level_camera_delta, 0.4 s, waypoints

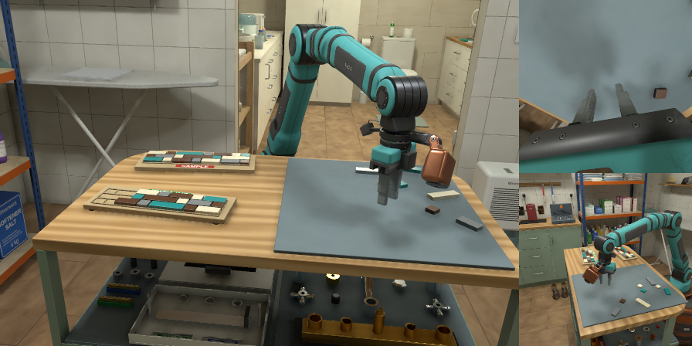R 293 426 951, 0 100 1, 70 0 72, 36. Camera 492, 1 37 93, 100 -2 0

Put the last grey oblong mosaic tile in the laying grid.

R661507481500519500500
